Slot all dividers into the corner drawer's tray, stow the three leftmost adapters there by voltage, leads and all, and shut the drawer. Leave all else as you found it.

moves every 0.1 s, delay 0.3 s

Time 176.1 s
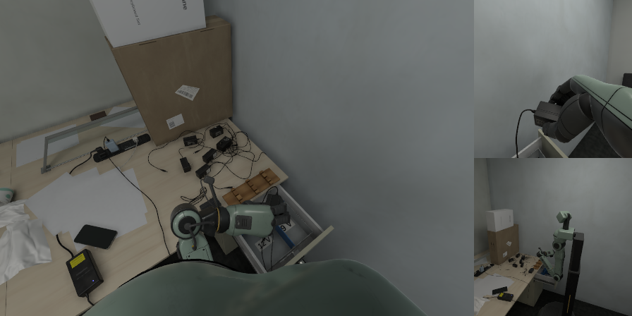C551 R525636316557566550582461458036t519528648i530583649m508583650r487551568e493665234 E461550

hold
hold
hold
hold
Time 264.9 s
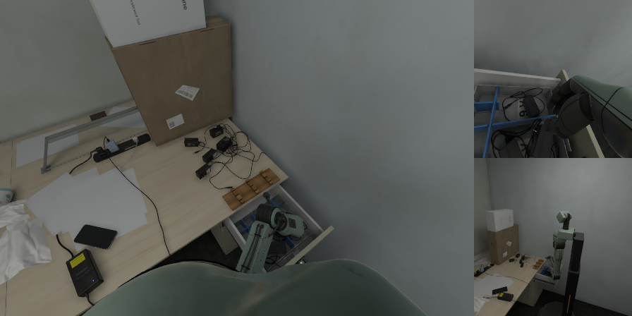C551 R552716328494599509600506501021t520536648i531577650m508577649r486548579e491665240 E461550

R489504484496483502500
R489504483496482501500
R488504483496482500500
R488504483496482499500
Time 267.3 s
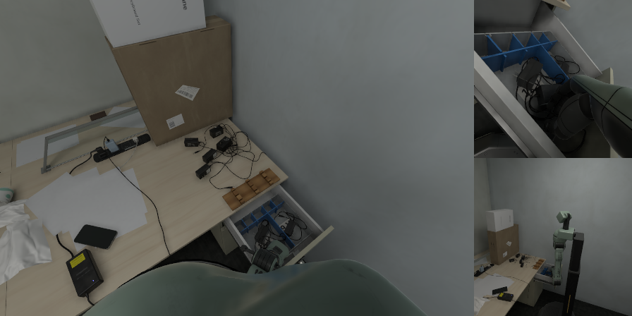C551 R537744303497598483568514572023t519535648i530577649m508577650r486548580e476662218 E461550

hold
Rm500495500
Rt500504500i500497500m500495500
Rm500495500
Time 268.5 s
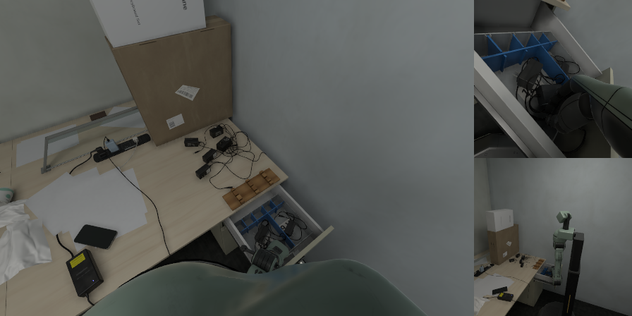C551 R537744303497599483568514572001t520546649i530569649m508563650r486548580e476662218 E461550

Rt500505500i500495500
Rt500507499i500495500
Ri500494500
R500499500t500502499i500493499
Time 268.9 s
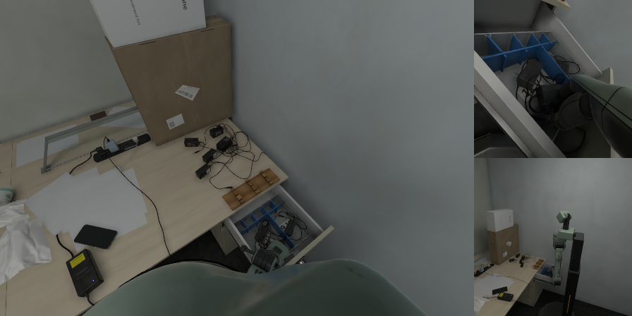C551 R537744303497599483568514572000t520548649i531566650m509560651r486548580e476662218 E461550

R501496503501496501500t500507497i499496498m499496497r500500499
R502493506502491504500t501513496i498495498m499493497r500500497
R504492510502487506500t501518494i498495497m499492496r500500496
R505492514502484506500i499496498
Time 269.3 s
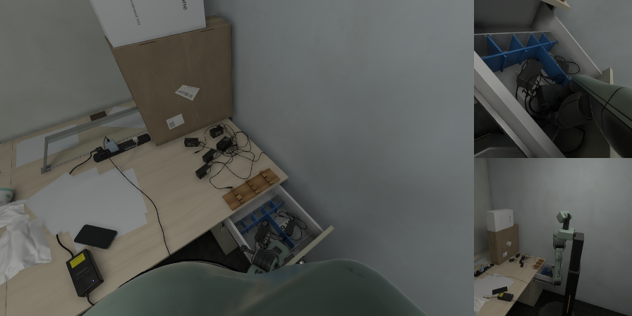C551 R537743303497599483567514573000t520548650i532561651m509560651r486548580e476662218 E461550

R506494516503484507500i499497498r500500497
R506496515503484508500i499497498r500500497
R506498515503483507500i499497498r500500497
R506500515503483507500i499497498r500501497
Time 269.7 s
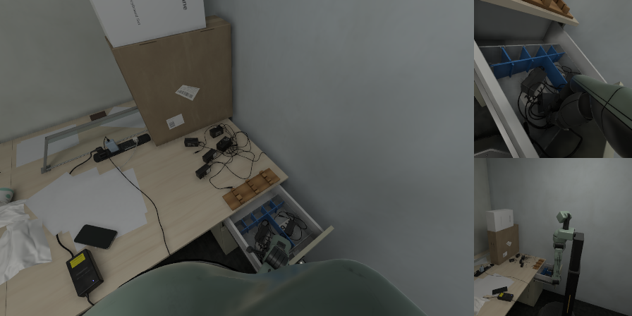C551 R539740309492599486549516586000t519549649i530558649m508558650r486548576e477663223 E461550

R506501514503484507500i499497498r500501497
R506502514503484507500i499497498r500501497
R505504514503483507500i499497498r500501497
R505505514502483507500i499497498
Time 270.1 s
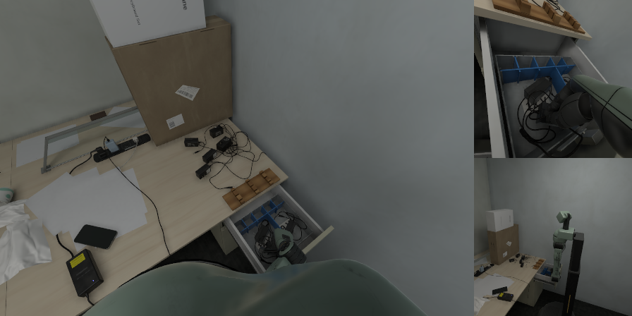C551 R541739314486598487527516595000t519549649i530558649m508558650r486549573e484665234 E461550

R505506513502484508500i499497498r500501498
R504505511503485507500i500500499r500501499
R502503505502491504500t501509497i500503500m500500498r500500502
Rt500496499i502512501m501511501r500499506
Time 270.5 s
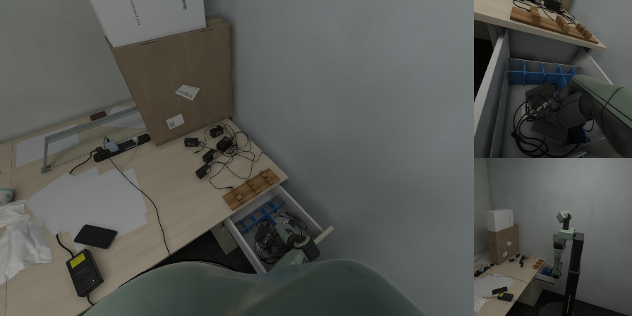C551 R543741321479597486499514599000t519549649i530558649m508558650r486550569e496665244 E461550

R499501500t500488500i501518501m500514501r500500508
Rt500485500m501518501r500499507
R500501500t500487500i499514500m499517501r500499506
Rt500494499i499506499m499508499r500498504
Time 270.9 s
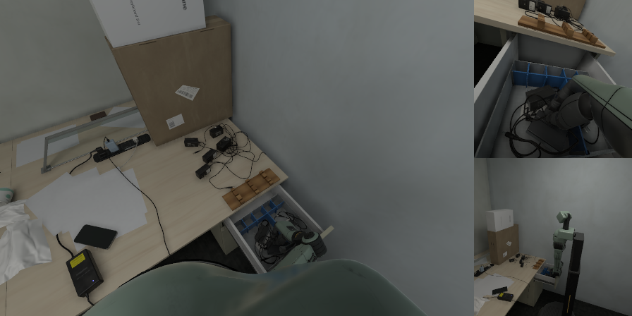C551 R544742324475596486484511598000t520549649i531563651m509562649r486550572e504664250 E461550

Ri500502500m499502500
R500498500i500499500
R500491500t500497500i500502500m500502500
R500484500t500494501i500505500m500505500
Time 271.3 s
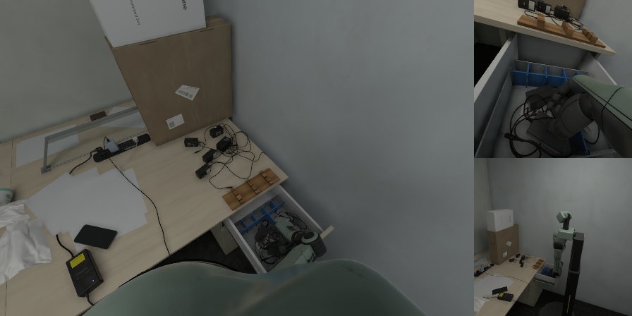C551 R544742324475596486484511598026t519534648i530579650m508579650r486549579e503664250 E461550

R500480499
R501478499
R504473497t500499500
R507468496
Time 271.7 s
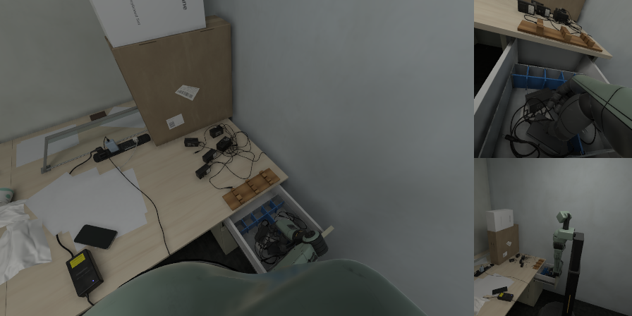C551 R544737324475596486485511598032t519531649i531582650m508582650r486548580e503664249 E461550

R508467495
R508467495
R507471495
R506476496
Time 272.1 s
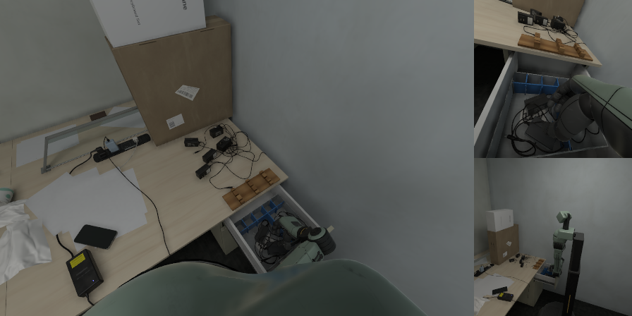C551 R546725322475596486485510598035t519529649i531583650m508583650r486548580e502664248 E461550

R504483498
R503489499
R502495499
hold
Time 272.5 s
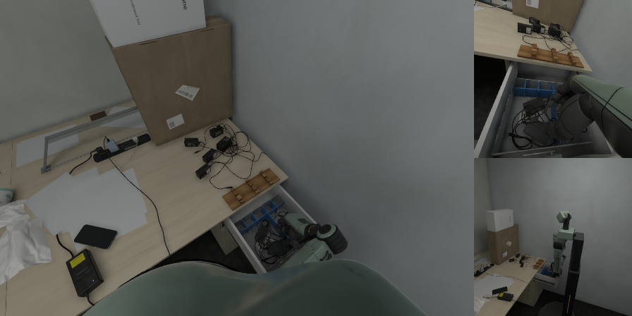C551 R549713320475596486485510598035t519529649i531583650m508584650r486548580e503664249 E461550

hold
hold
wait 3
R502499499499504501500t500497500i500502500m500502500
R505498499499509502500
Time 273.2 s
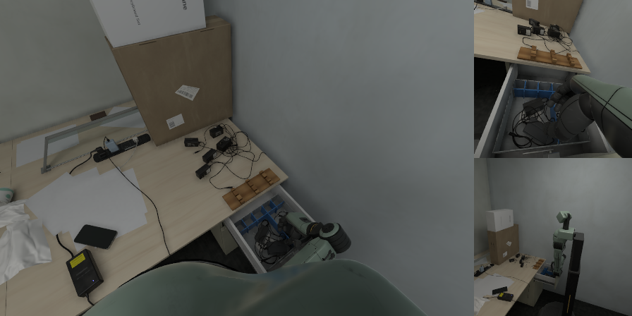C551 R550711320475596486485511598035t519529649i531583650m508584650r486548580e504664249 E461550

R507497498499513502500t500498500
R508497497498516503500
R509497497498518503500
R509497497498518503500
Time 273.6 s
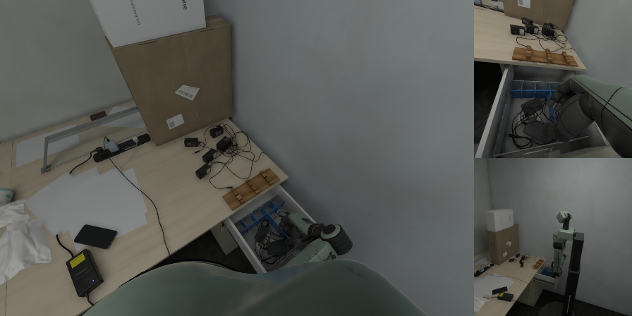C551 R551710319471595487494512599039t519527649i531585650m508585650r486548580e504664249 E461550

R509497497498518503500
R509497497499518503500
R509497496500518503500
R509498496500518503500
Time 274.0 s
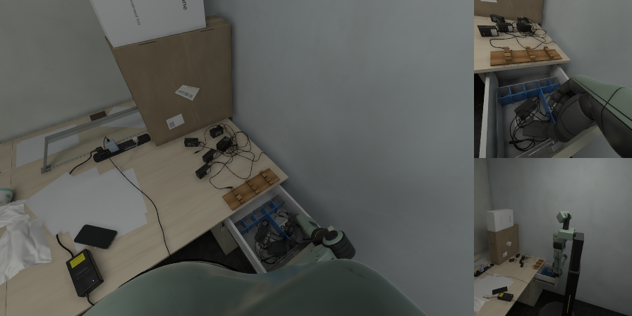C551 R555709318464593493520515597040t519527649i531585650m508585650r486548580e502665247 E461550

R509497497500518503500
R509497496500517504500
R510497496500517504500
R511498496501518503500
